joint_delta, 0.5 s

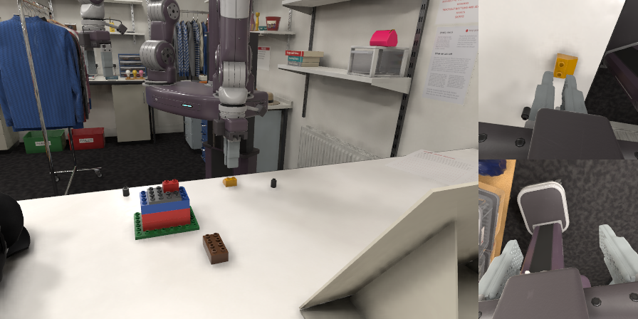R joints -4 -15 20 121 0 54 4, 305 -171 270, 0 0 -100, 0 -100 0, 94. L joints 40 11 34 130 5 5 -74, 233 335 71, 1 0 -100, -49 -87 0, 14. Torso joints 848. Base. Camera 827 844 364, -73 -59 -34, -64 77 3

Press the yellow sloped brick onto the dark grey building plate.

L507504501508441489558500 B500500500
